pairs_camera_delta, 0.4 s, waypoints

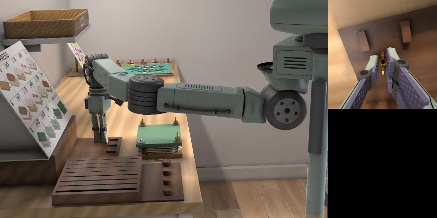R -207 93 1826, 3 96 26, -21 27 -94, 13. Base. Camera 587, -3 -96 -27

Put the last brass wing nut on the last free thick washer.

position x=+2 y=-18 z=-7 rotation rx=+0.0 ry=-1.0 rz=-0.3 grip=-13 | base forward=+0 left=+0 turn_left=+0.0
